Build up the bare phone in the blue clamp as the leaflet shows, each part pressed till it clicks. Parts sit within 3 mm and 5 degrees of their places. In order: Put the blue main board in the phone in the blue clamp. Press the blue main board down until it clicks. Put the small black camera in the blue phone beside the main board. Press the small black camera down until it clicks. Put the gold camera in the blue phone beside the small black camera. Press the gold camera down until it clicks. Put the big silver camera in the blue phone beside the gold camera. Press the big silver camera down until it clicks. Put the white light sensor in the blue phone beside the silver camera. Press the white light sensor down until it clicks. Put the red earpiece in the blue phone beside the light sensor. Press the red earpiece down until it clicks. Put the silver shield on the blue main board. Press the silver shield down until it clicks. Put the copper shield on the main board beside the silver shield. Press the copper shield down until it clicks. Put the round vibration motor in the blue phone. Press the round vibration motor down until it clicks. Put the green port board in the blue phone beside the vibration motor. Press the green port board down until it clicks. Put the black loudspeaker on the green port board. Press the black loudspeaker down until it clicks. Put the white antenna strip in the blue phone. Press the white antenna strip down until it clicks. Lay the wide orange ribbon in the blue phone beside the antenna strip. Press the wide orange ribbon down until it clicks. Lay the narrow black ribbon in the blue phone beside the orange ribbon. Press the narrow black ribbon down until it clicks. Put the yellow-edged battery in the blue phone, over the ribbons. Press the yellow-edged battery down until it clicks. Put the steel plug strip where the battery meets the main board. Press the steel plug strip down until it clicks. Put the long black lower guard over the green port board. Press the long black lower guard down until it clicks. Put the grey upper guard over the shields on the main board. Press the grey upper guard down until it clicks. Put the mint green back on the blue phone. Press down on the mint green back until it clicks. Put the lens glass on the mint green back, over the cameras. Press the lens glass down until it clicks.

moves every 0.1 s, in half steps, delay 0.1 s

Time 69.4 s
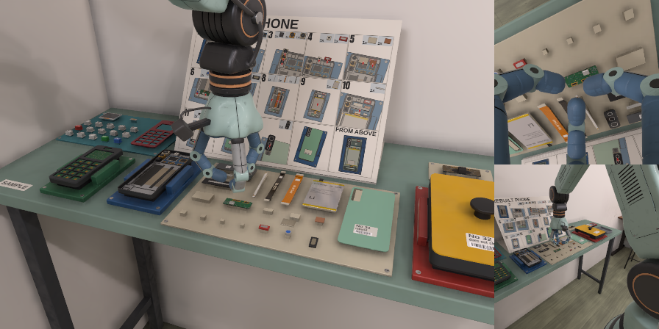C528 R492583388497600497474502597019t500480633i513508633m486508633e451471333

R552504448503514494500t500502498i497498498m503498498
R538510460503510496500t500502500i500500499m500500499
R520518478t500501500i501500500
R509518491499502498500m499501501
R502510499t500501500
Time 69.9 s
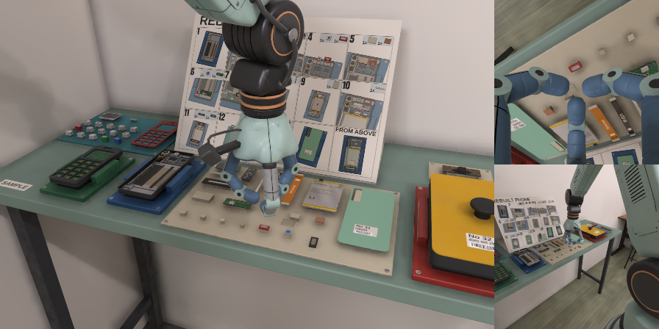C528 R503585377500600500483500599015t500484633i513507632m487507632e454469328

hold
hold
R500512500
R500524500
R500534500
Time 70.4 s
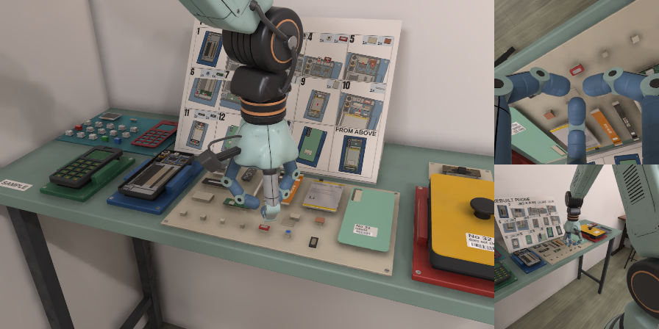C528 R503588377500600500484500599015t500485633i513507632m487508633e455470329

R500536500
R497530499
R498522501
R500512500
hold
